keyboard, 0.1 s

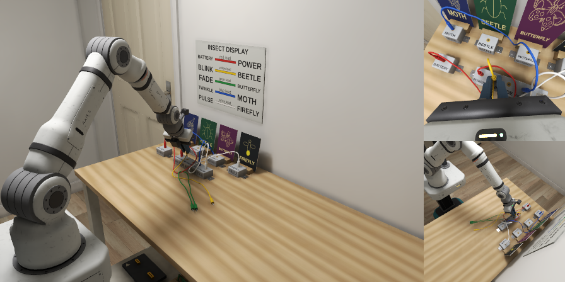R -114 566 1308, 23 84 49, 91 -1 -41, 10. Base. Camera 1465, 0 37 93, 100 1 0

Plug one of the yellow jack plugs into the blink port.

> f3 x9
